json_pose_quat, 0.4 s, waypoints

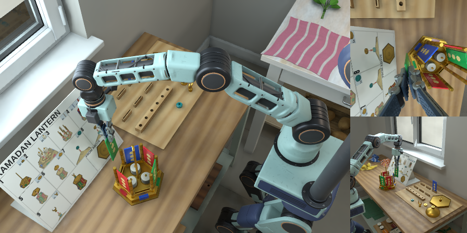R 592 283 200, -11 1 -99, -96 -25 11, 3. Base. Camera 70 757 1242, 29 -51 -81, -87 -50 1
{"arm": {"position": [0.592, 0.283, 0.200], "rotation": [0.029, 0.788, -0.613, -0.049], "gripper": 0.003}, "base": [0.000, 0.000, 0.000]}

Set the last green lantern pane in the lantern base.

{"arm": {"position": [0.573, 0.323, 0.182], "rotation": [0.050, 0.808, -0.582, -0.075], "gripper": 0.001}}
